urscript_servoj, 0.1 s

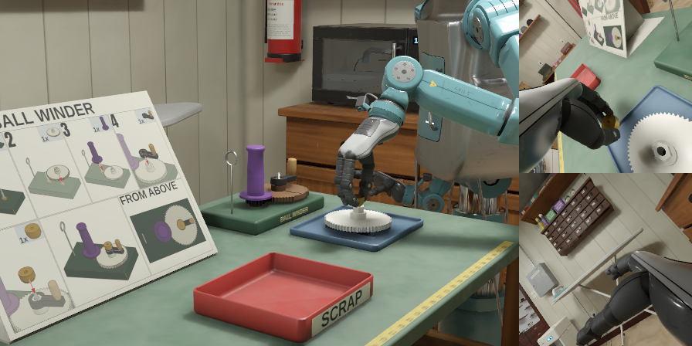R joints -23 18 -3 47 23 83 86, 220 -386 745, 89 46 5, 42 -86 29, 96, tips 15 -12 123, 21 106 124, 4 106 125. L joints -10 53 20 126 28 -90 58, 385 487 934, 1 -1 -100, -71 -70 0, 21, tips 15 -28 124, 21 -65 126, 4 -64 125. Torso joints 323. Base. Camera 612 1784 1270, -4 -97 -22, -100 5 0
servoj([-0.3985, 0.3135, -0.0472, 0.8210, 0.3955, 1.4408, 1.4943]) # right
rq_move(0) # right
set_thumb([0.015, -0.012, 0.123]) # right
set_index([0.021, 0.106, 0.124]) # right
set_middle([0.004, 0.106, 0.125]) # right
servoj([-0.1722, 0.9303, 0.3497, 2.1937, 0.4914, -1.5739, 1.0060]) # left
rq_move(199) # left
set_thumb([0.015, -0.028, 0.124]) # left
set_index([0.021, -0.065, 0.126]) # left
set_middle([0.004, -0.064, 0.125]) # left
set_torso([0.323])
set_base([0.000, 0.000, 0.0000])

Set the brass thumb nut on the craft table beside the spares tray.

servoj([-0.3979, 0.3132, -0.0472, 0.8213, 0.3956, 1.4395, 1.4941]) # right
servoj([-0.1417, 0.9229, 0.3632, 2.0333, 0.4379, -1.5581, 1.0375]) # left
rq_move(238) # left
set_thumb([0.016, -0.041, 0.120]) # left
set_index([0.021, -0.055, 0.123]) # left
set_middle([0.004, -0.060, 0.124]) # left
